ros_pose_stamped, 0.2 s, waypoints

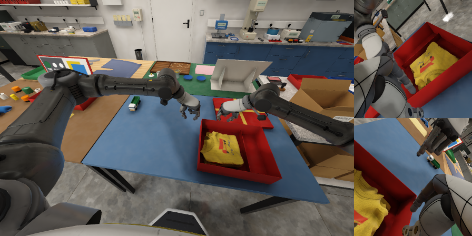R 619 -181 148, 21 -2 -98, 11 99 0, 16, tips 15 28 134, 16 73 135, 6 47 80, -11 43 72. L 571 9 184, 10 -1 -99, 4 100 -1, 17, tips 15 -27 134, 17 -74 135, 6 -47 81, -11 -44 71. Base. Head 9 46. Camera 136 11 626, 69 10 -72, 15 -99 0
right_pose: {position: {x: 0.6190, y: -0.1807, z: 0.1475}, orientation: {x: 0.056, y: 0.993, z: -0.004, w: 0.105}}
right_gripper: {position: 0.0161}
right_thumb: {thumb_x: 0.0148, thumb_y: 0.0276, thumb_z: 0.1339}
right_index: {index_x: 0.0161, index_y: 0.0733, index_z: 0.1353}
right_middle: {middle_x: 0.0064, middle_y: 0.0467, middle_z: 0.0801}
right_ring: {ring_x: -0.0107, ring_y: 0.0435, ring_z: 0.0719}
left_pose: {position: {x: 0.5706, y: 0.0092, z: 0.1836}, orientation: {x: 0.020, y: 0.998, z: -0.004, w: 0.052}}
left_gripper: {position: 0.0171}
left_thumb: {thumb_x: 0.0148, thumb_y: -0.0273, thumb_z: 0.1339}
left_index: {index_x: 0.0166, index_y: -0.0741, index_z: 0.1352}
left_middle: {middle_x: 0.0063, middle_y: -0.0470, middle_z: 0.0806}
left_ring: {ring_x: -0.0107, ring_y: -0.0436, ring_z: 0.0711}
base: {forward: 0.0000, left: 0.0000, turn_left: 0.000}
head: {pan: 0.149, tilt: 0.799}

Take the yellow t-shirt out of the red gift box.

right_pose: {position: {x: 0.6113, y: -0.1627, z: 0.1339}, orientation: {x: 0.035, y: 0.992, z: -0.003, w: 0.117}}
right_gripper: {position: 0.0171}
right_thumb: {thumb_x: 0.0145, thumb_y: 0.0270, thumb_z: 0.1340}
right_index: {index_x: 0.0156, index_y: 0.0740, index_z: 0.1354}
right_middle: {middle_x: 0.0061, middle_y: 0.0467, middle_z: 0.0803}
right_ring: {ring_x: -0.0107, ring_y: 0.0435, ring_z: 0.0721}
left_pose: {position: {x: 0.5721, y: 0.0201, z: 0.1831}, orientation: {x: 0.020, y: 0.999, z: -0.003, w: 0.050}}
left_gripper: {position: 0.0173}
left_thumb: {thumb_x: 0.0149, thumb_y: -0.0271, thumb_z: 0.1339}
left_index: {index_x: 0.0160, index_y: -0.0747, index_z: 0.1352}
left_middle: {middle_x: 0.0062, middle_y: -0.0470, middle_z: 0.0806}
left_ring: {ring_x: -0.0107, ring_y: -0.0435, ring_z: 0.0715}
head: {pan: 0.148, tilt: 0.799}
